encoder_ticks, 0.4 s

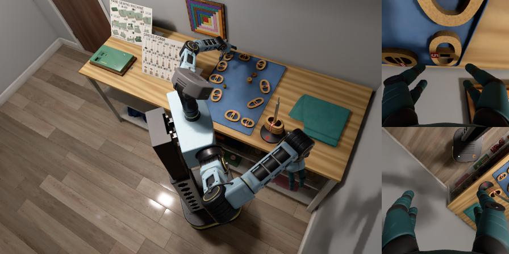R joints 15 134 11 108 -40 99 110, 332 -340 492, 0 0 -100, 0 100 0, 112, tips 19 -66 131, 19 66 131, -19 66 131, -19 -66 131. L joints 57 78 -94 53 -96 25 126, 441 749 64, 40 43 -81, -74 67 0, 72, tips 19 44 131, 19 -44 131, -19 -45 131, -19 44 131. Torso joints 758. Base. Camera 40 -663 1504, -1 53 -85, 96 -25 -16
2218,3574,2174,3275,1597,3177,3305,112,19,-66,131,19,66,131,-19,66,131,-19,-66,131,2701,2934,973,2646,960,2327,3486,72,19,44,131,19,-44,131,-19,-45,131,-19,44,131,758,0,0,2048

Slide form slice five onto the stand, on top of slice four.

2218,3574,2173,3275,1597,3178,3305,112,19,-66,131,19,66,131,-19,66,131,-19,-66,131,2661,2881,976,2572,1019,2294,3442,70,19,43,131,19,-43,131,-19,-43,131,-19,43,131,758,0,0,2048
